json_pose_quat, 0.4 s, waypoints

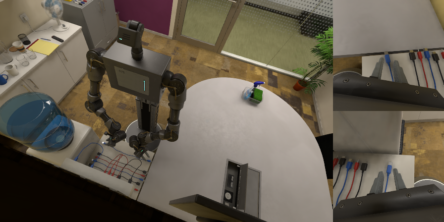R 380 -168 799, 19 -61 -77, -95 -30 0, 27. L 384 198 799, 20 60 -77, 95 -31 0, 27. Base. Camera 702 331 2128, -52 -8 -85, -33 94 11
{"right": {"position": [0.380, -0.168, 0.799], "rotation": [0.200, 0.760, -0.555, 0.272], "gripper": 0.027}, "left": {"position": [0.384, 0.198, 0.799], "rotation": [0.196, -0.762, -0.553, -0.274], "gripper": 0.027}, "base": [0.000, 0.000, 0.000]}

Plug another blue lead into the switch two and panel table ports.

{"right": {"position": [0.380, -0.176, 0.800], "rotation": [0.224, 0.689, -0.647, 0.237]}, "left": {"position": [0.383, 0.206, 0.800], "rotation": [0.222, -0.693, -0.644, -0.237]}}
